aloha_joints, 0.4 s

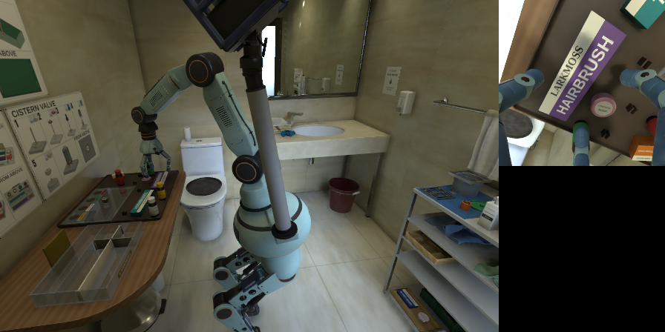R joints 26 6 109 6 55 -30, 372 -180 70, 0 0 -100, 100 1 0, 93, tips 0 -54 147, 47 27 147, -47 27 146. Torso joints 156. Base. Camera 72 838 516, -11 -90 -41, -99 13 -2
[0.459, 0.110, 1.899, 0.109, 0.957, -0.523, 0.65, 0.000, -0.054, 0.147, 0.047, 0.027, 0.147, -0.047, 0.027, 0.146, 0.156, 0.000, 0.000, 0.000]

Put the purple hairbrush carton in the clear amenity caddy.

[0.456, 0.118, 1.908, 0.109, 0.938, -0.519, 0.65, 0.000, -0.054, 0.146, 0.047, 0.027, 0.147, -0.047, 0.027, 0.146, 0.156, 0.000, 0.000, 0.000]
